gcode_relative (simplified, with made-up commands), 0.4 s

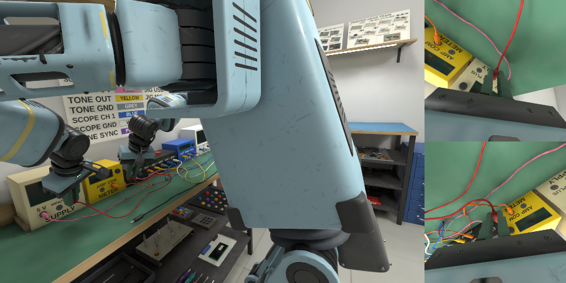R 481 88 881, 47 4 -88, 30 93 20, 11. L 482 284 881, 48 -7 -88, -32 92 -25, 11. Base. Camera -158 490 1143, 54 -81 -22, -84 -55 -6

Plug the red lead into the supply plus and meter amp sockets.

T1 G91 G1 X23.7 Y55.0 Z-7.6 A2.5 B-1.0 C13.8 S0.3
T2 G91 G1 X22.9 Y-21.4 Z-7.9 A-2.8 B-1.2 C-15.0 S0.0
